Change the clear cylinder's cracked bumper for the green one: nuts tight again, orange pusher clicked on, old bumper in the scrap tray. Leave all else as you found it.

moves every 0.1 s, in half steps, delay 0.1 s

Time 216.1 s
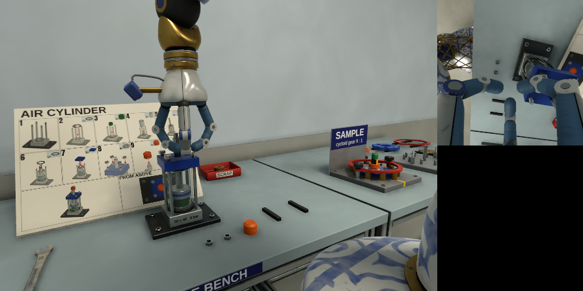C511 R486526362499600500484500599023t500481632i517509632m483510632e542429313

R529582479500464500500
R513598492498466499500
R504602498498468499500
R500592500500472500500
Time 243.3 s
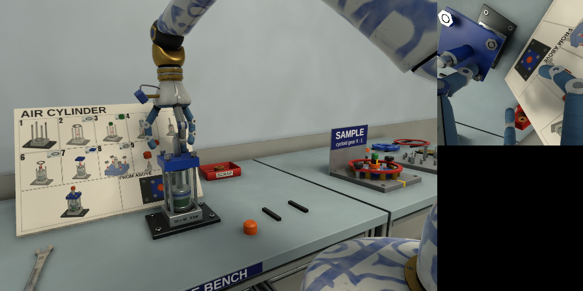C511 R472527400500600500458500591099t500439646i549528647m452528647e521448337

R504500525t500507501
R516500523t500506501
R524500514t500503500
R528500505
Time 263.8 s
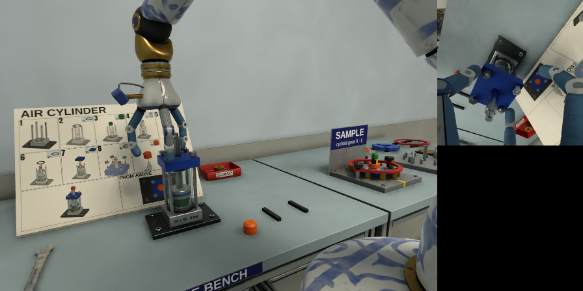C511 R469527381500600500458500591096t500444647i548528647m452528647e524440326

R494482515
R487486530
R480492547
R475498553
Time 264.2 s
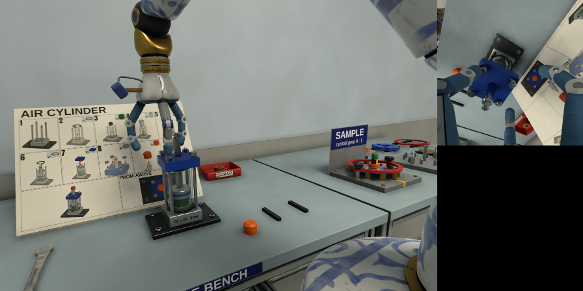C511 R468524384500600500458500591096t500444647i548528647m452528647e523442327

R480506542
R489510526
R494514515
R494516513
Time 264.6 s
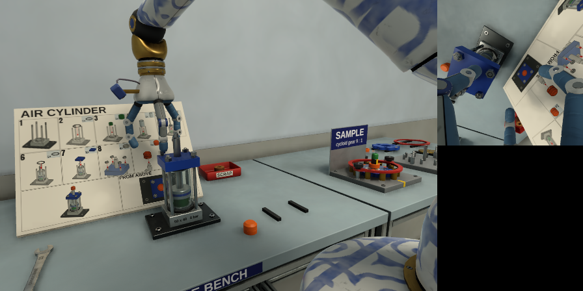C511 R464525392500600500458501591096t500444647i548528647m452528647e519448334

R488514506
R484504501
R482500505
R483500510t500504500
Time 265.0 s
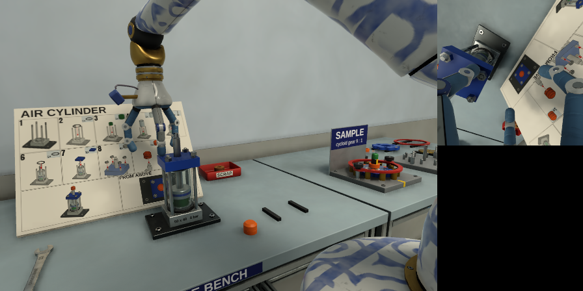C511 R462527394500600500458500591098t500441646i548528647m452528647e517451336

R487500518t500505500
R494500523t500506500
R504500525t500507501
R516500523
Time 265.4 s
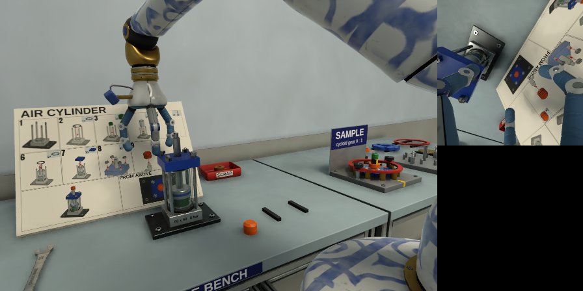C511 R459527396500600500459500591097t500442646i548528647m452528647e515454338

R525500513t500502500
R524498500t500498500
R519498491t500497500
R515500486t500495500
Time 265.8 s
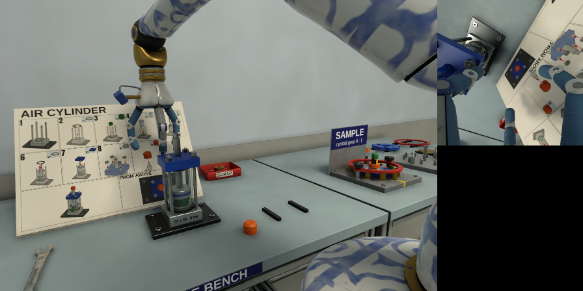C511 R462527399500600500459500591093t500449647i548528647m452528647e516453339

R511500481t500493500
R502500477t500491500
R493500478t500492499
R485498480t500492499
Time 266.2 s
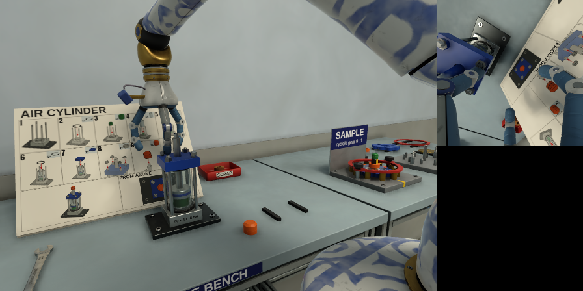C511 R465527397500600500458500591093t500448647i548528647m452528647e518450336

R479498488t500496499
R481500496t500499500
R484500506t500503501
R486500510t500504501
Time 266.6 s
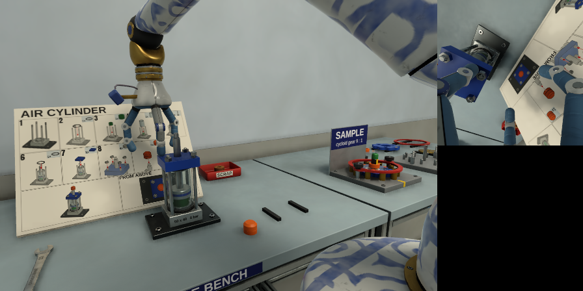C511 R461527394500600500458500591099t500439646i548528647m452528647e517451336

R489500516t500505501
R492500521t500507500
R504500525t500507500
R516500523t500506500
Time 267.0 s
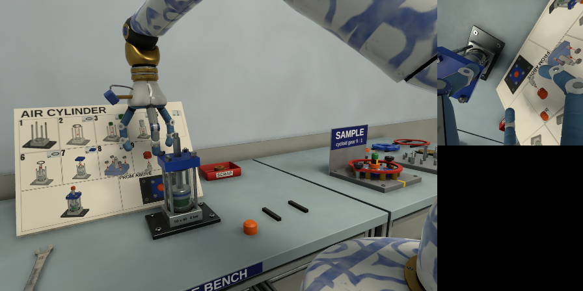C511 R458527396500600500459500591098t500441647i548528647m452528647e515454338

R525500513
R528500502
R521498490t500498500
R515498486t500496500
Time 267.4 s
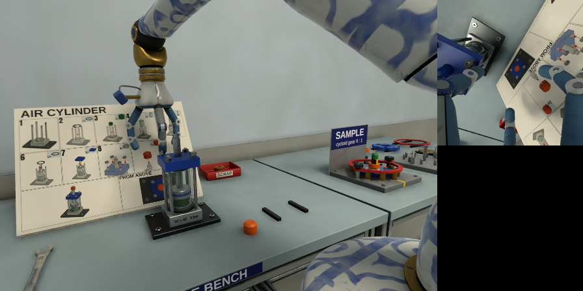C511 R462527399500600500459500591093t500448647i548528647m452528647e516453339

R510500482t500493500
R503500478t500491500
R493500478t500492500
R484498481t500492500
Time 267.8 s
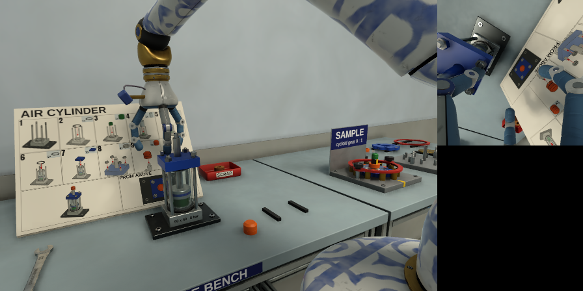C511 R465527397500600500458500591093t500448647i548528647m452528647e518450337

R479498488t500496499
R481500496
R483500503t500501500
R486500510t500502500
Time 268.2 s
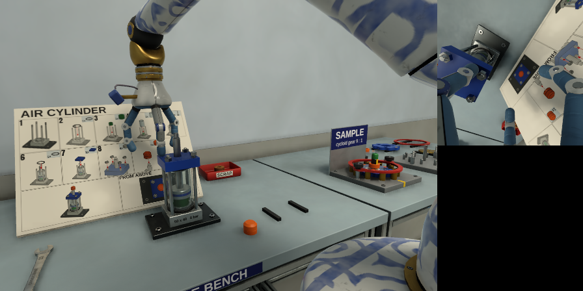C511 R461527394500600500458500591099t500439646i548528647m452528647e517451336

R489500516t500504501
R492500521t500506500
R504500525t500508501
R516500523
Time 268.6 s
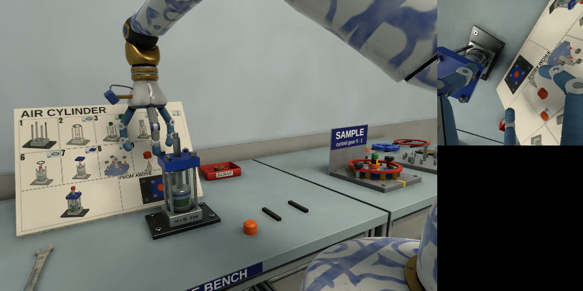C511 R458527396500600500459500591098t500440646i548528647m452528647e515454338

R525500513t500504500
R528502502e510484490
R520500492t500499500e509482484
R515498486t500497500
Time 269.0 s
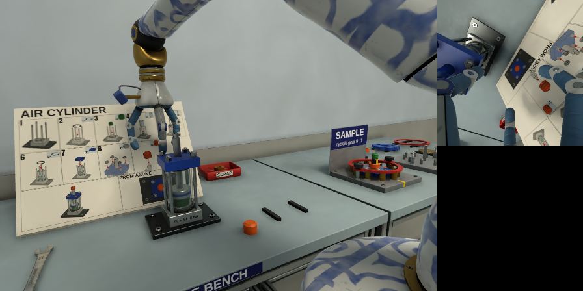C511 R463527399500600500459500591093t500448647i548528647m452528647e516453339

R511498481t500494500
R503498478t500492500
R494500474t500491500
R487500474t500491500
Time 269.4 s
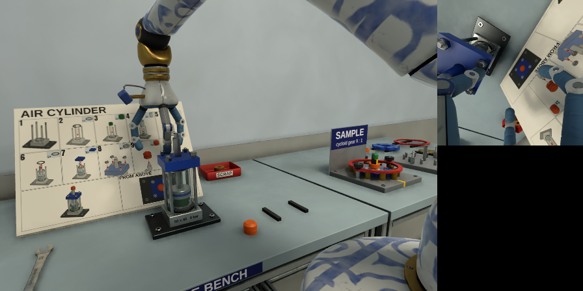C511 R465527397500600500458500591092t500449646i548528647m452528647e518450336

R487500481t500494500
Rt500499500
Rt500502500
Rt500503500
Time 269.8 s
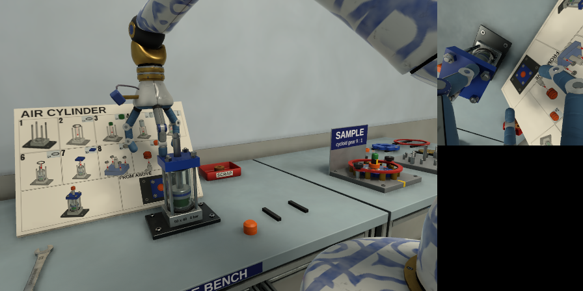C511 R463527393500600500458500591098t500440647i548528647m452528647e518449334

Rt500503500
R493498503
R485498507
R482500512
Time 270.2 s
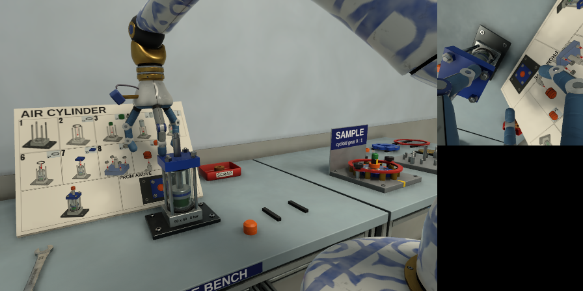C511 R462527393500600500458500591096t500443647i548528647m452528647e517450334

R482500515t500502500
R487500518
R494502523t500506501
R504502525t500507501
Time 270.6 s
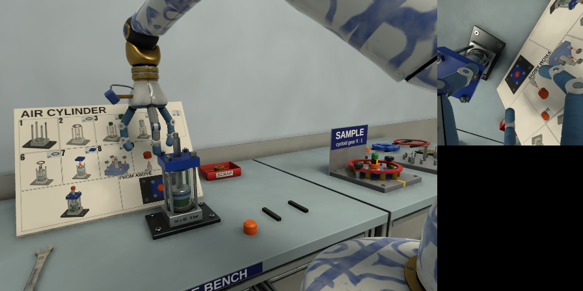C511 R459527396500600500459500591099t500440646i548528647m452528647e515453337

R516502523t500507500
R526500516t500505500
R526500501t500500499
R520500489t500498500
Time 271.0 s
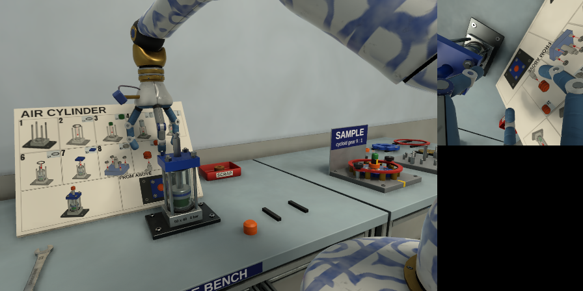C511 R462527400500600500459500591093t500447647i548528647m452528647e515455339

R515498486t500496500
R508498481t500494500
R501498481t500495500
R492500480t500494500
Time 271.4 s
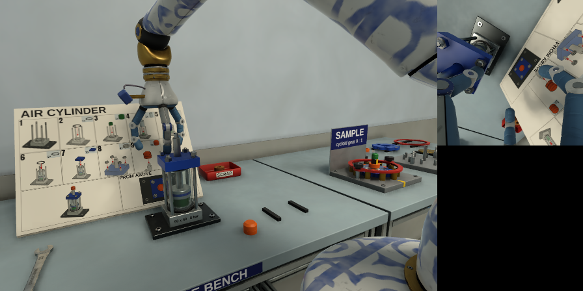C511 R465527397500600500458500591093t500448646i548528647m452528647e518451337

R485500482t500494500
R480500486t500496500
R479500495
R482500505t500502500
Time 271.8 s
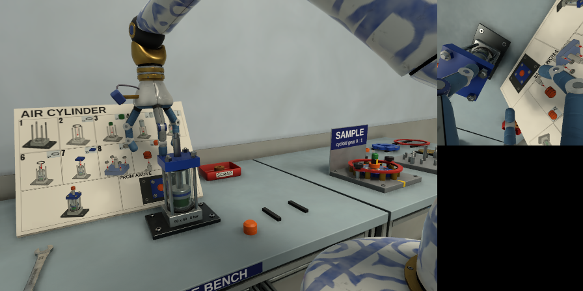C511 R462527394500600500458500591099t500440646i548528647m452528647e517450335

R485502511t500503500
R489500516t500504500
R492500521t500506501
R503500524t500508501
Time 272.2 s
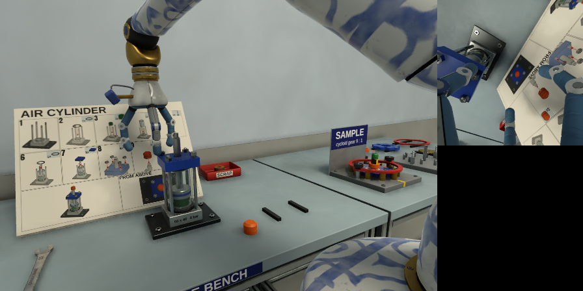C511 R459527396500600500458500591100t500438646i548528647m452528647e515453337

R516502523t500508501
R526502516t500507500
R531502507
R522498493t500499500
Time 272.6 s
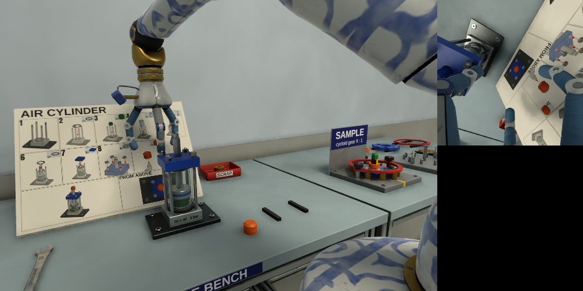C511 R463527400500600500459500591093t500447647i548528647m452528647e516453339

R515498486t500497500
R508500481t500495500
R500500478t500494500
R494500481
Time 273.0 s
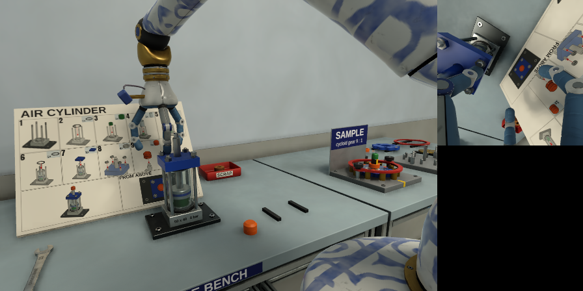C511 R465527397500600500458500591094t500447647i548528647m452528647e518451337

R485500482t500495500
R479500488
R479500495
R482500505
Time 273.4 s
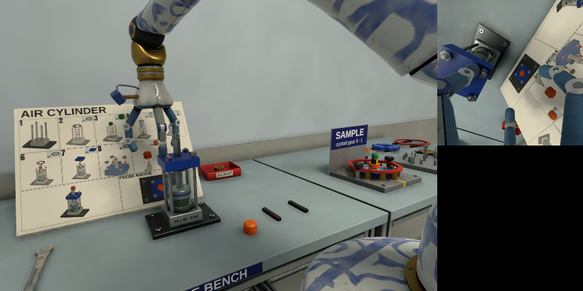C511 R462527394500600500458500591098t500440647i548528647m452528647e517450335

R485500511t500503500
R487500518
R492500521t500506500
R504502525t500507500
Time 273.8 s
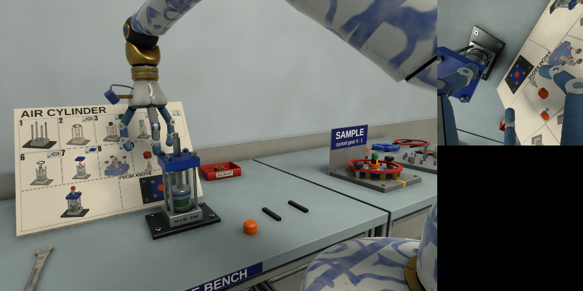C511 R459527397500600500459500591098t500441646i548528647m452528647e514455338

R516500523
R527500514t500503500
R528500502
R520500489t500499500
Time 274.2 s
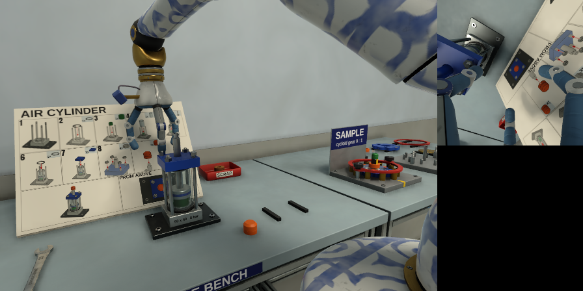C511 R462527400500600500459500591094t500446646i548528647m452528647e515454340

R513500485t500497500
R508500481
R500500478t500494500
R494500477t500495500
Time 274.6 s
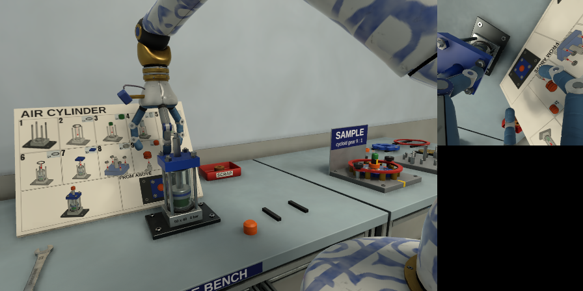C511 R465527397500600500458500591093t500447646i548528647m452528647e518451337

R488500475t500494500
R490500483
hold
Rt500502500
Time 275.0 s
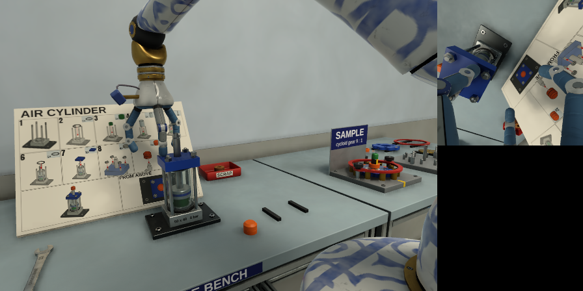C511 R463527393500600500458500591097t500441646i548528647m452528647e518449334

hold
R498500499
R490500503
R484500506
R483500510t500501500
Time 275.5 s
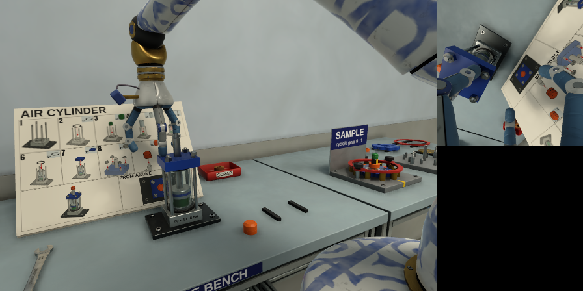C511 R462527393500600500458500591096t500443646i548528647m452528647e518450335

R485500514
R487500518
R494502523t500505501
R504502522
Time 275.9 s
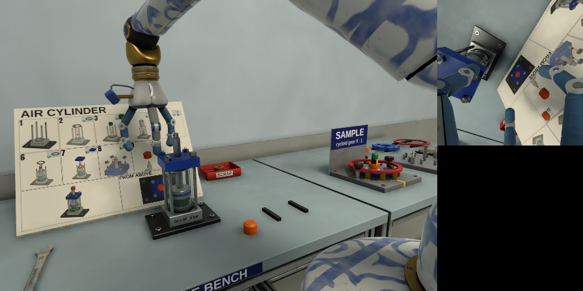C511 R459527396500600500459500591097t500441646i548528647m452528647e515454338

R514502522
R524502514t500503500
R529500503
R521498490t500499500
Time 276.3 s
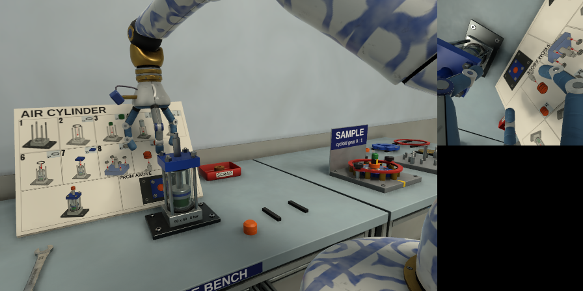C511 R461528400500600500459500591094t500446647i548528647m452528647e515455340

R515498486t500497500
R508500481t500494500
R502500480t500493500
R493500478t500492500
